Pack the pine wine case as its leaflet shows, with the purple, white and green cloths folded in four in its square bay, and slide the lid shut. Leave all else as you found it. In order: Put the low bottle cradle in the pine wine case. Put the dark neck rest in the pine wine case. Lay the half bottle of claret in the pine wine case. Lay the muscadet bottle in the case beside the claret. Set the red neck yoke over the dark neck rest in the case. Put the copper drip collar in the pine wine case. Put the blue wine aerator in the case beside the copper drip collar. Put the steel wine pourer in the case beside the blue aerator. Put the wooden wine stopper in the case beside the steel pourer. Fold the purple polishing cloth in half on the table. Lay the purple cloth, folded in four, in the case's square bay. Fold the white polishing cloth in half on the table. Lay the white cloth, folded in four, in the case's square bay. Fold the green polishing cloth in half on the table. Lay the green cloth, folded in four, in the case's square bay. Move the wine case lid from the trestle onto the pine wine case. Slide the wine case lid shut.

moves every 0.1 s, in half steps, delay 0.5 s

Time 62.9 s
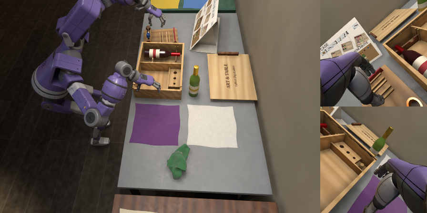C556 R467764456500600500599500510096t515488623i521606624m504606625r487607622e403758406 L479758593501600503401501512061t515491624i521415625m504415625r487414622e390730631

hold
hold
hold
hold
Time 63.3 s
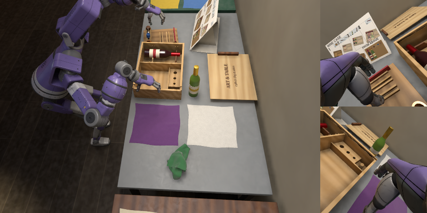C556 R467764456500600500599500510096t515488623i521606624m504606625r487607622e403758406 L479758597506600500400506498061t515491624i521415625m504416625r487414622e388731632

hold
L502502499
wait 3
B504500500
B517500500
B532500500
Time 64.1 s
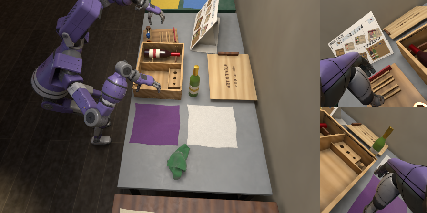C556 R467764456500600500599500510096t515488623i521606624m504606625r487607622e403758406 L479758598507600500400507497061t515491624i521415625m504416625r487414622e388731632

L508506502500500500500 B543500500
B544500500
B537500500
B521500500
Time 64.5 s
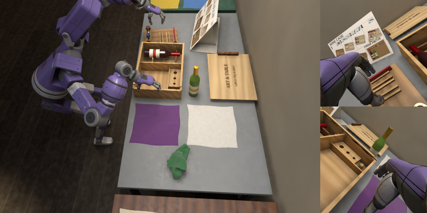C556 R469763456501600500599499510096t515488623i521606624m504606625r487607622e405758406 L481758598507600500400507497061t515491624i521415625m504416625r487414622e391731633

hold
hold
hold
hold
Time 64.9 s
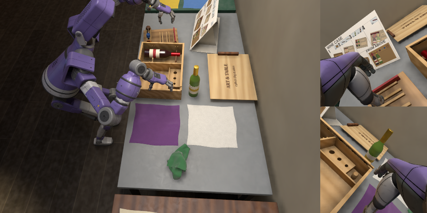C556 R489764458500600500599500510096t515488623i521606624m504606625r487607622e423758408 L501759600507600500400507497061t515491624i521415625m504416625r487414622e408732635

hold
hold
hold
R501500502499496498500
